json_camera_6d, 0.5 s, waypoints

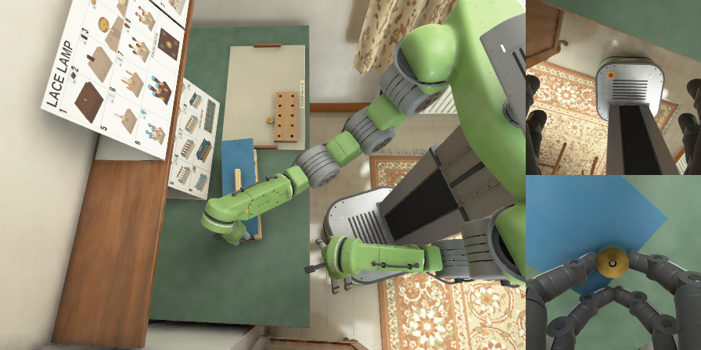R -87 185 1070, 8 34 94, 68 67 -30, 21, tips 18 -19 146, 18 18 146, -18 5 146, -18 -5 146. L 205 263 991, 7 33 94, -27 -90 34, 126, tips 18 74 147, 18 -74 147, -18 -74 147, -18 74 147. Base. Camera 1213, -8 -33 -94
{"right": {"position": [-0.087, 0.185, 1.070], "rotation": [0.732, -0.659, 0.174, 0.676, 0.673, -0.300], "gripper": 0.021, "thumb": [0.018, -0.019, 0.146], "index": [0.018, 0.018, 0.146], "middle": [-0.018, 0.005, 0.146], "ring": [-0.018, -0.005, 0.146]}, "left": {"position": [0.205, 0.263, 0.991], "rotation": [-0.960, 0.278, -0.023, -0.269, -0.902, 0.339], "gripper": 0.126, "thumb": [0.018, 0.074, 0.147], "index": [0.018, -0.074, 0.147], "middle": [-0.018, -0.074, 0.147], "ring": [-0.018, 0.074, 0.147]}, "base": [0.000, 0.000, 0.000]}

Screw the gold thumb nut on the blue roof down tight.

{"right": {"position": [-0.091, 0.171, 1.075], "rotation": [0.985, 0.122, -0.125, -0.157, 0.934, -0.322], "gripper": 0.006, "thumb": [0.019, -0.003, 0.140], "index": [0.018, -0.004, 0.137], "middle": [-0.018, -0.018, 0.133], "ring": [-0.018, 0.017, 0.134]}, "left": {"position": [0.205, 0.263, 0.991], "rotation": [-0.960, 0.278, -0.023, -0.269, -0.902, 0.339], "gripper": 0.126, "thumb": [0.018, 0.074, 0.147], "index": [0.018, -0.074, 0.147], "middle": [-0.018, -0.074, 0.147], "ring": [-0.018, 0.074, 0.147]}, "base": [0.000, 0.000, 0.000]}
